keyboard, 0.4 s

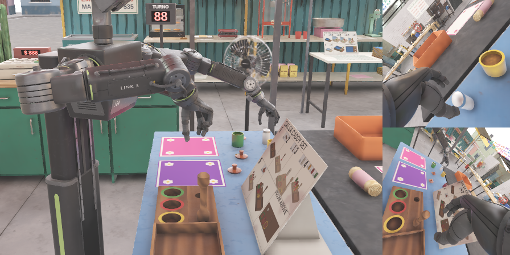R 8 349 1031, 0 100 0, 62 0 78, 44, tips 13 11 104, 20 67 105, 5 68 105, -8 34 56, -17 33 50. L 353 566 1838, -1 100 2, -99 -1 15, 52, tips 13 -7 105, 20 -72 106, 5 -72 105, -9 -34 56, -18 -33 50. Base. Camera 670, 0 31 95, 100 0 0

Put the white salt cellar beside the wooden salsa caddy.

L> a1 f30 k1
